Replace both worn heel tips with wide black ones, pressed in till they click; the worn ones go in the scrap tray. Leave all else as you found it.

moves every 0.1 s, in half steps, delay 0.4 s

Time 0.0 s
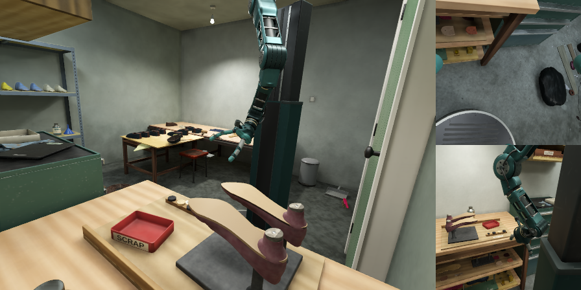C514 R512559466432572487474493596148t500416653i573542653m427542653e551461455

hold
R504500504497500500500t500506500i495497500m505497500
R510500510496498498500t500512500i490494500m510494500
R514502517492494497500t500511500i490494500m510494500
R515502525489492497500t500508500i491495500m509495500
R510500534485492495500t500506500i491495500m509495500
R507498540482490492500t500505500i491495500m509495500
R503498541485488490500t500506500i491495500m509495500
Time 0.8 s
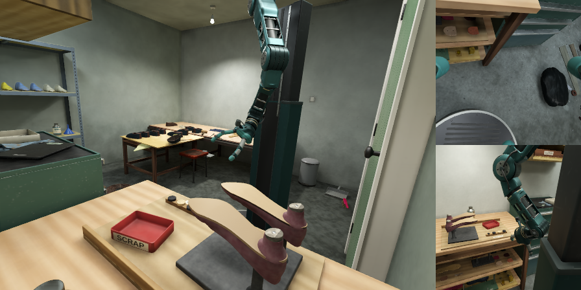C514 R514559468433572483472497596129t500427653i563537653m437537653e555463457

R496498531486488491500t500507500i491495500m509495500
R491496522488488490500t500508500i490494500m510494500
R489492518488488490500t500508500i490494500m510494500
R485488516488486487500t500508500i490494500m510494500
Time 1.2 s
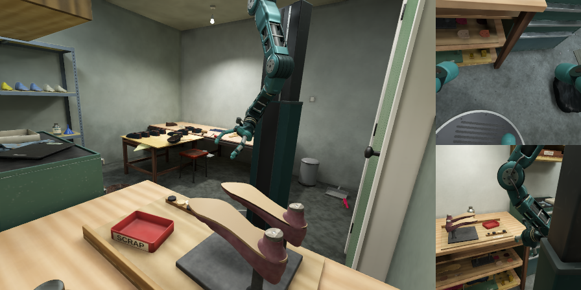C514 R516559476440573469465511593105t500435653i551530653m449530653e562469469

R478486509488482484500t500508500i490494500m510494500
R470482498489480480500t500508500i489494500m511494500
R467478485492480480500t500510500i489494500m511494500
R466472472495480480500t500512500i489493500m511493500
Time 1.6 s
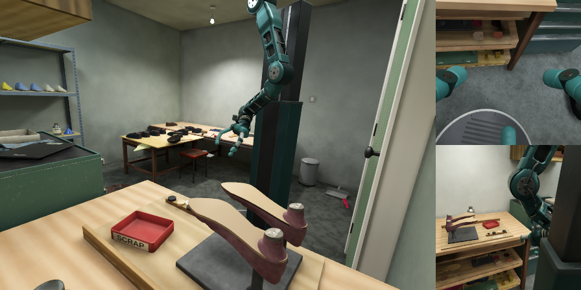C514 R513557480450575456457523587080t500446653i539523653m461523653e568473482

R464468462495482480500t500512500i495497500m505497500
R462462451498484480500t500513499i495497499m505497499
R464456441502486482500t500513499
R468450434505488485500t500505498i491495497m509495497
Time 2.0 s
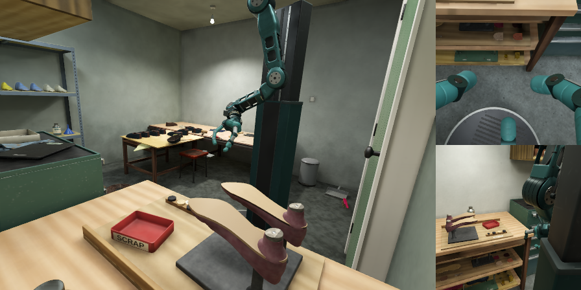C514 R507552475469579447449534579051t500459653i527515653m473515653e569477498

R474446428505490487500t500499500i499500500m501500500
R477442423506492489500t500500501i501500500m499500500
R479438419506496489500t500510497i491495496m509495496
R483434417507498490500t500500501i501501501m499501501
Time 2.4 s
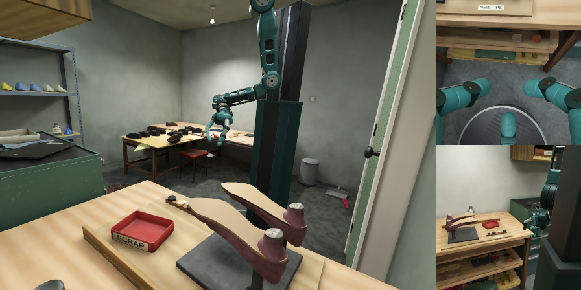C514 R500542462485583446446539575034t500471651i520512651m480512651e563479509

R484432416509500492500t500499500i502501501m498501501
R486430415509500495500t500498501i506503502m494503502
R489428415510502496500t500501500
R490426416509504497500
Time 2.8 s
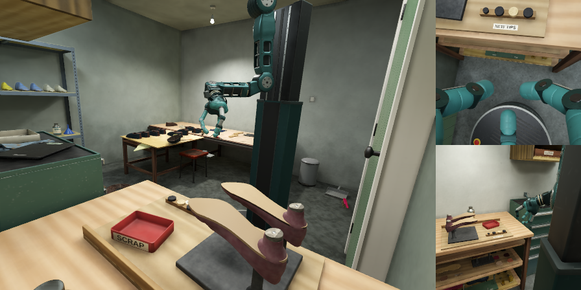C514 R497531447493586450446539575026t500475651i517510650m483510650e553480512

R490426416509506497500
R493428419509508497500
R493426419507508499500
R493428422507510502500
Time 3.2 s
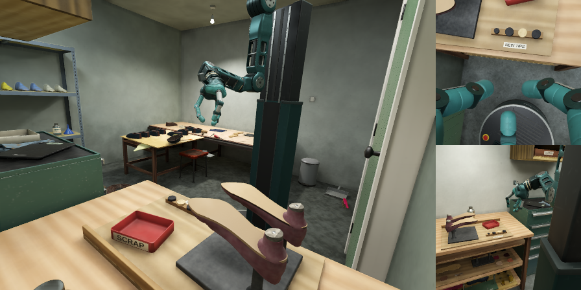C514 R495516429495590457448534579036t500473652i523513652m477513652e541481506

R494428426507510502500
R495432431507510502500
R497436435507508502500
R498442442507508502500
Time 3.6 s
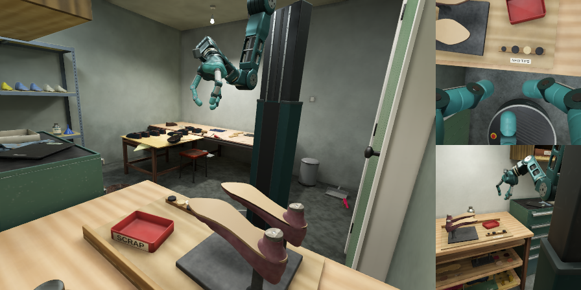C514 R493500412493593464453529584036t500473652i523513652m477513652e530478493

R499448452504508502500
R497458462504508502500
R499470473
R499484487
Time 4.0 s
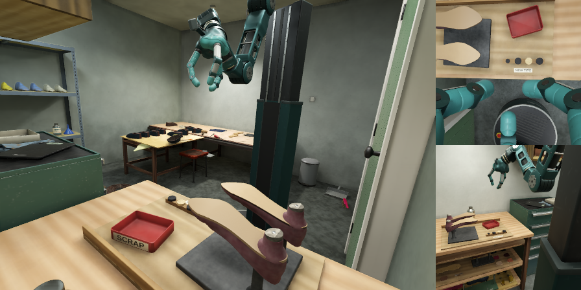C514 R492485397489595470459523588036t500473652i523513652m477513652e523472477

hold
hold
R500500500
B501500502
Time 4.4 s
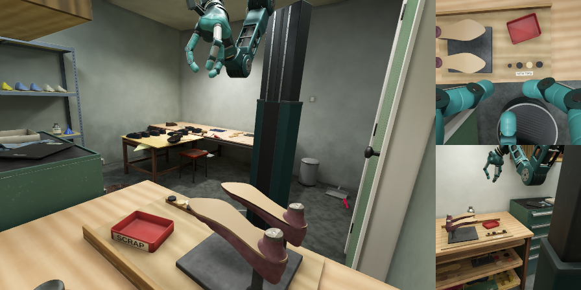C514 R492480393488595472462521590036t500473652i523513652m477513652e521468470

B505500510
B511500523
B519501539
R499502496 B525501552
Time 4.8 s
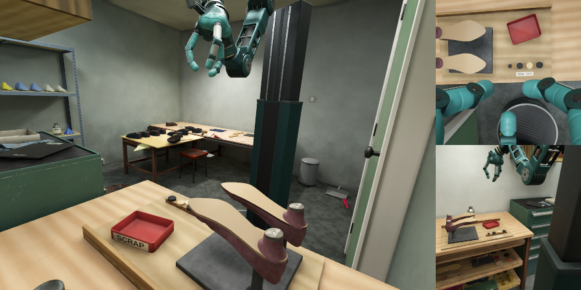C514 R492480393488595472462522590036t500473652i523513652m477513652e521468470

B531502562
R500504494 B534502569
B537502574
B537503575
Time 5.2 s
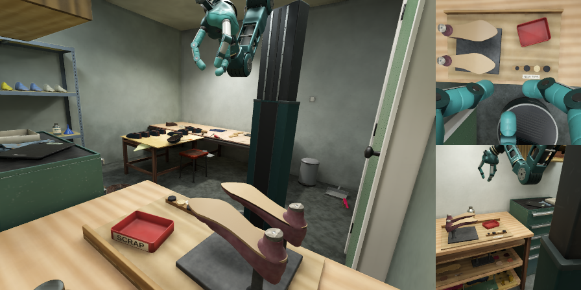C514 R500480382490595470453522585036t500473652i523513652m477513652e520468462

B536503574
B533502567
B529502557
B524501547
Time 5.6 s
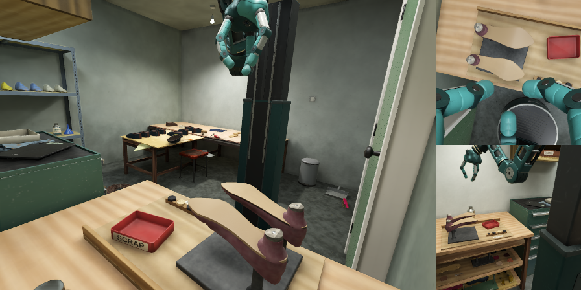C514 R519480362497595469436522574036t500473652i523513652m477513652e522468445

R500496503 B517501535
R498496504 B510501520
hold
R498498504
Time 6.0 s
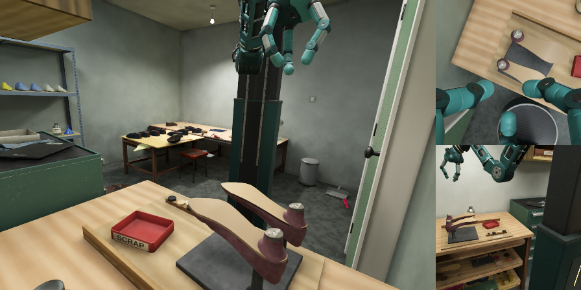C514 R538481348502595470424521561036t500473652i523513652m477513652e527468431

R498498504
hold
R499502499500502500500
R500502497
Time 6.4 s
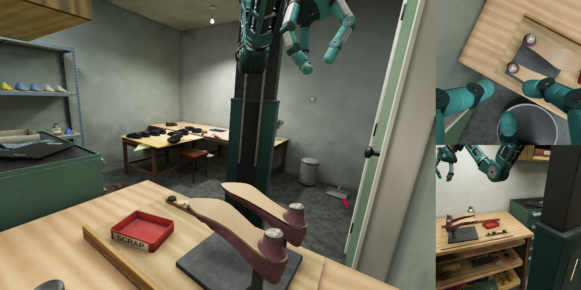C514 R542480346503595469422521558036t500473652i523513652m477513652e528468428

hold
hold
hold
R500500500 B500500500
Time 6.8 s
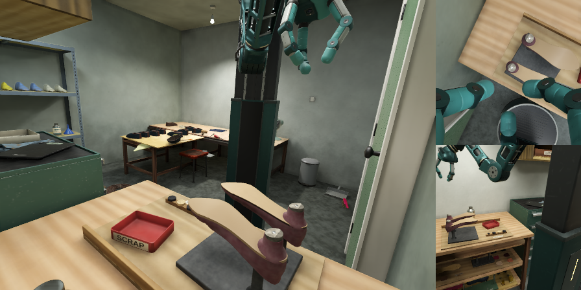C514 R542480347503595469422522559036t500473652i523513652m477513652e528468428

R500508500e500508500
R500518500e500518500
R500530500e500530500
R500538500e500538500
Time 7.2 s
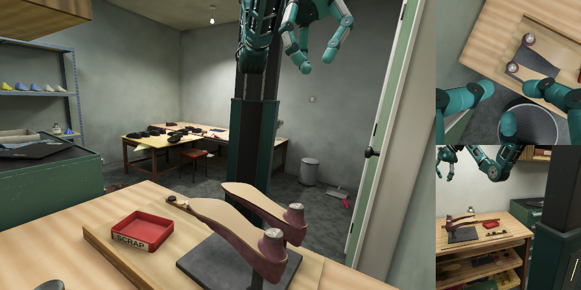C514 R542480347503595469422522559036t500473652i523513652m477513652e528468428

R500546500e500544503
R500554500e500546506
R500550500e500544503
R500544500e500544500
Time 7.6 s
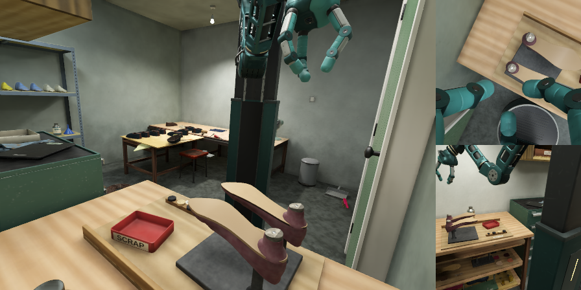C514 R542486347503595469422522559036t500473652i523513652m477513652e528473429

R500540500e499544499
R499544501e500544500
R500542500e500542500
R500544500e500542500
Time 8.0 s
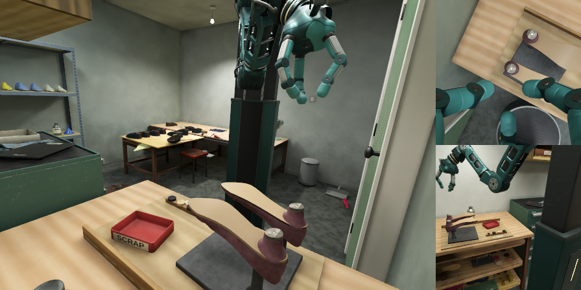C514 R542498347503595469422522559036t500473652i523513652m477513652e528483429

R500540500e500542500
R500542500e500542500
R500540500e500542500
R500542500e500542500
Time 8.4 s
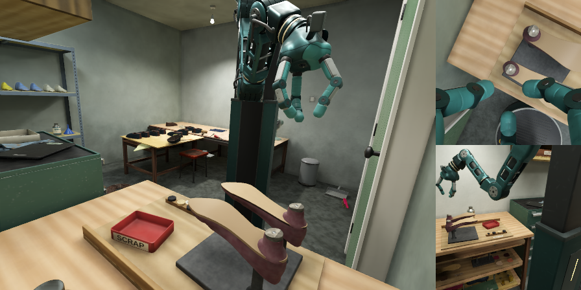C514 R542506347503595469422522559036t500473652i523513652m477513652e528492429

R500542500e500542500
R500542500e500542500
R500540500e500542500
R500538500e499542499
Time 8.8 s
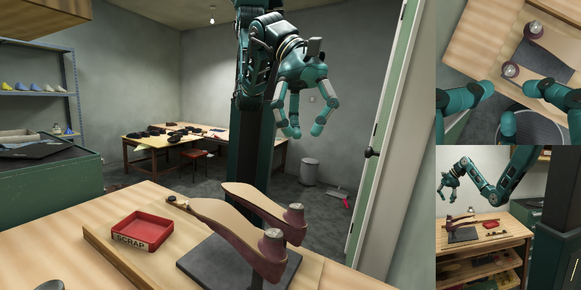C514 R542515347503595469422522559036t500473652i523513652m477513652e528501429

R500542500e500542500
R500542500e500542500
R500542500e500542500
R500538500e500542497
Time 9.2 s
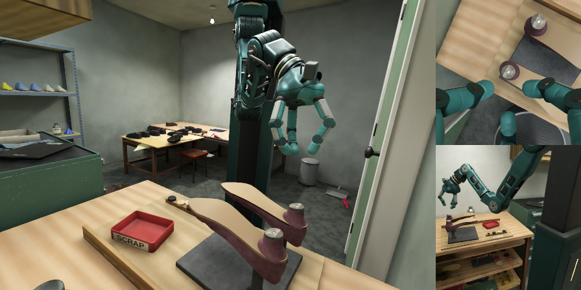C514 R542523347503595469422522559036t500473652i523513652m477513652e528510429

R500532500e500540494
R500522500e500530494
hold
hold
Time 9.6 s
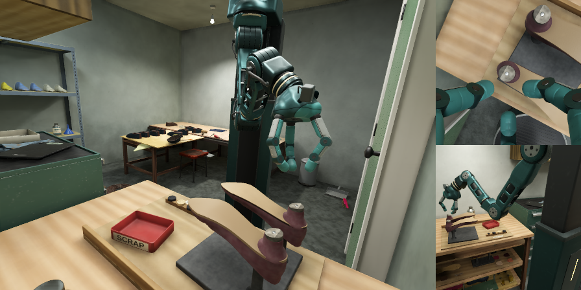C514 R542532347503595469422522559036t500473652i523513652m477513652e528519429

hold
hold
hold
R502520487511500500500t500499500i501501500m499501500
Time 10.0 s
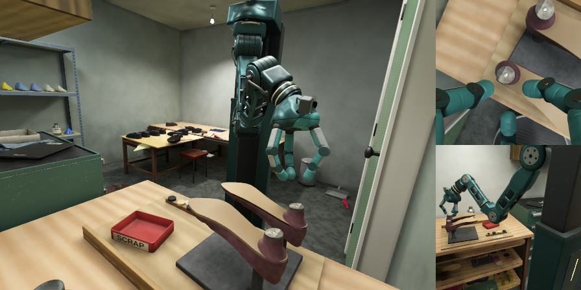C514 R542535347503595469422522559036t500473652i523513652m477513652e528523428

R505538476524502502500
R508546471531502504500
R507546472532502503500
R505542482530502502500
R502538490521502502500
